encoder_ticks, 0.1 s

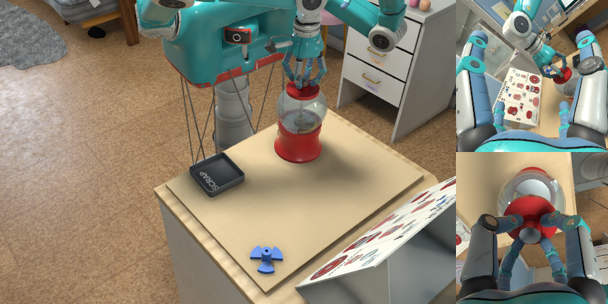R joints 128 41 -103 86 -51 79 120, 461 -74 235, 2 0 -100, -51 86 -1, 36, tips 0 -24 123, 24 0 122, 0 25 123, -24 0 123. L joints 57 31 12 132 -95 80 -76, 375 118 409, 35 -93 -7, -94 -35 0, 126, tips 0 73 123, 73 0 123, 0 -73 123, -73 0 123. Torso joints 377. Camera 1170 -707 863, -64 37 -68, 53 85 -4
3509,2510,878,3026,1473,2948,3419,36,0,-24,123,24,0,122,0,25,123,-24,0,123,2696,2402,2181,3555,963,2960,1181,126,0,73,123,73,0,123,0,-73,123,-73,0,123,377

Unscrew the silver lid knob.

3553,2496,809,3025,1524,2911,3688,36,0,-24,123,25,0,123,0,24,123,-24,0,123,2694,2401,2181,3556,962,2959,1180,126,0,73,123,73,0,123,0,-73,123,-73,0,123,377
